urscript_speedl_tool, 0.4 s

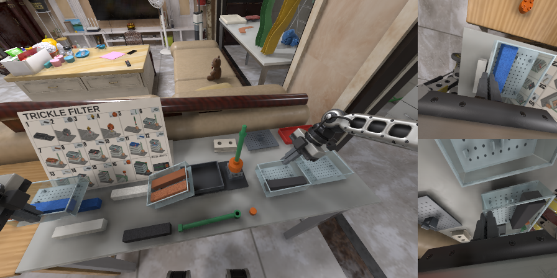R 294 495 340, -46 88 -9, 19 0 -98, 3. L -455 434 123, 0 100 0, -17 0 98, 3. Base. Camera 1314, 0 74 67, 100 0 0

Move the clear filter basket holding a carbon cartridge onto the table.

speedl(in_tool([0.016, -0.001, 0.027, 0.00, 0.00, 0.00]), a=5) # right
rq_move(254) # right
speedl(in_tool([0.000, 0.000, 0.000, 0.00, 0.00, 0.00]), a=5) # left
rq_move(255) # left
set_base([0.000, 0.000, 0.000])
